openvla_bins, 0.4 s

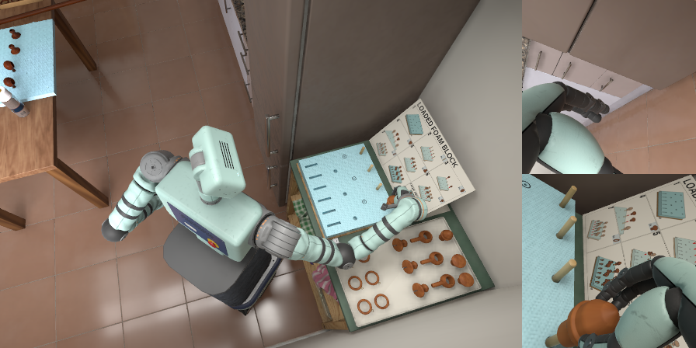R 519 99 1292, 2 40 92, 33 -87 38, 30, tips 14 17 104, 21 60 105, 5 59 105. L -413 68 1662, -11 12 99, -61 77 -16, 81, tips 13 10 103, 18 -89 104, 3 -90 105. Base. Camera 2216, -3 -42 -91

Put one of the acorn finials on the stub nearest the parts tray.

128 133 139 128 128 128 47 128 128 128 128 128 128 128 128 128 128 128 128 128 128 128 255 128 128 128 128 128 128 128 128 128 128 128 128
